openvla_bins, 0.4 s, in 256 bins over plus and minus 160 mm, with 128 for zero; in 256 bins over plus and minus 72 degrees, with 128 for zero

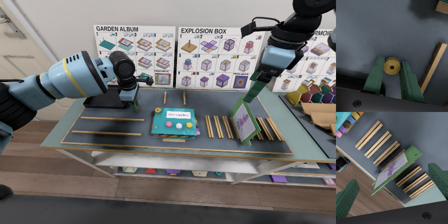R 259 -78 352, 0 62 78, 54 -66 53, 110. L -154 -26 543, 0 63 78, -3 77 -63, 25. Base. Head 3 51. Camera 439, 0 -63 -78

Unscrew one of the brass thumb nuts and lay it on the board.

128 128 128 128 128 128 255 128 131 132 128 129 129 44 128 128 128 128 128
